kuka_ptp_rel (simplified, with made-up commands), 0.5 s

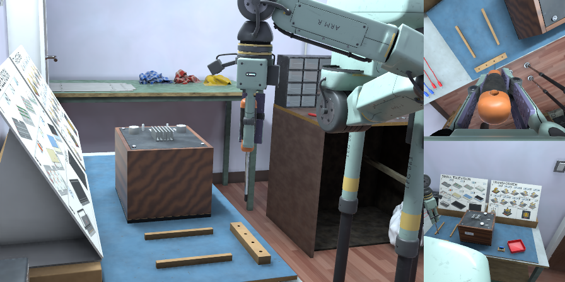R joints -95 109 64 111 63 105 2, 553 228 225, 0 0 -100, -43 -90 0, 29. Torso joints 611. Base. Camera 868 1120 441, -25 -94 -24, -97 25 4

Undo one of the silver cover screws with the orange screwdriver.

PTP_REL {A1 4.66, A2 2.84, A3 -4.48, A4 -4.78, A5 -3.58, A6 4.66, A7 42.82}
GRIP(0.0)
